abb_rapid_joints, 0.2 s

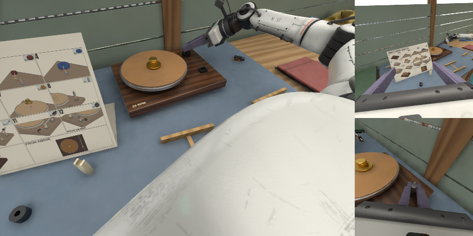R joints 50 82 -54 69 -50 44 -56, 582 -568 82, 77 29 -57, 35 -94 0, 19. L joints 27 56 49 132 -65 98 9, 326 282 348, 65 -68 -35, -71 -70 3, 128. Torso joints 277. Base. Head -45 50. Camera 123 -52 422, 46 -46 -76, -71 -71 0
T_ROB_R: MoveAbsJ [50.0,82.5,-53.7,68.9,-50.5,44.4,-55.7], vmax, fine, tool0;
T_ROB_R: g_MoveTo 18.6;
T_ROB_L: MoveAbsJ [26.7,55.9,49.0,131.7,-64.9,98.1,8.8], vmax, fine, tool0;
T_ROB_L: g_MoveTo 128.0;
Set_torso [277.0];
Set_base [0.0,0.0,0.0];
Set_head [-44.9,50.0];

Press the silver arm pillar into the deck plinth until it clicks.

T_ROB_R: MoveAbsJ [50.0,80.7,-54.6,66.9,-52.4,46.1,-55.2], vmax, fine, tool0;
T_ROB_R: g_MoveTo 0.4;
T_ROB_L: MoveAbsJ [27.0,56.5,48.0,131.6,-65.2,97.3,9.0], vmax, fine, tool0;
Set_torso [276.1];
